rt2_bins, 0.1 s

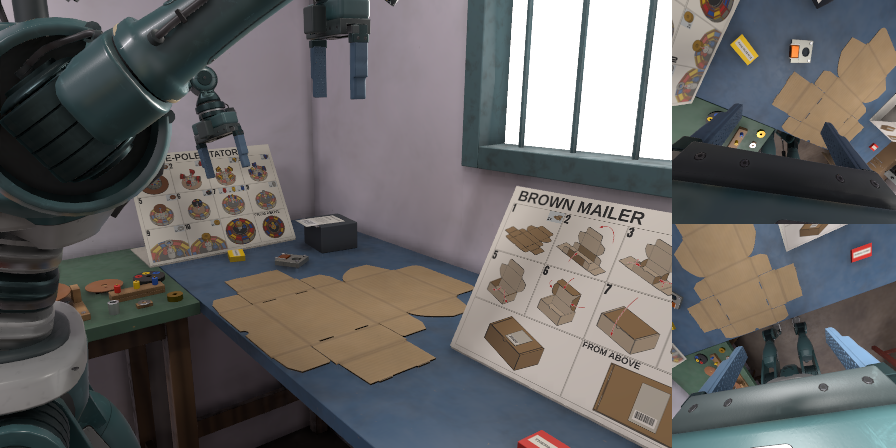R 412 -63 436, 0 0 -100, 0 -100 0, 110. L 394 478 252, 14 -26 -96, 48 -83 29, 110. Base. Camera 29 -802 451, 44 86 -25, 89 -46 -2

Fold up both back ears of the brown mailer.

0 128 128 128 128 128 128 0 134 121 112 123 130 127 0 128 128 128
